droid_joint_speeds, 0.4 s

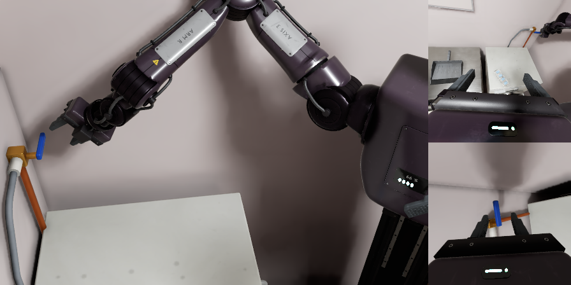R joints 10 127 -39 98 -51 -20 68, 345 -768 307, 14 -79 -60, -35 53 -77, 50. L joints 114 53 -64 116 -64 25 -61, 435 18 536, 32 -75 -58, -88 -46 10, 110. Torso joints 794. Camera 897 -7 1047, -63 -40 -66, -53 85 0

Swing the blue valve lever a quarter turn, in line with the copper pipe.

[-0.11, -0.10, -0.09, -0.13, 0.27, -0.21, -0.18, 0.54, 0.00, 0.01, 0.00, 0.00, 0.00, 0.00, 0.00, 0.00, 0.000]
